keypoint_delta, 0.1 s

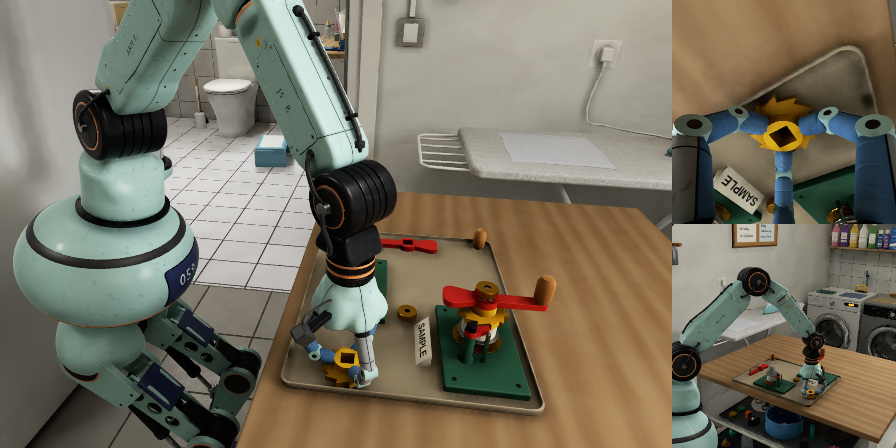R 25 467 455, 1 100 -1, -38 1 92, 31, tips 0 -25 132, 20 12 132, -19 11 132. Base. Camera 479, 1 48 88, 100 -2 0

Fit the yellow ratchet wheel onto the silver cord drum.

R500495501494500514506500486t500505497i492495495m506497497 B500500500
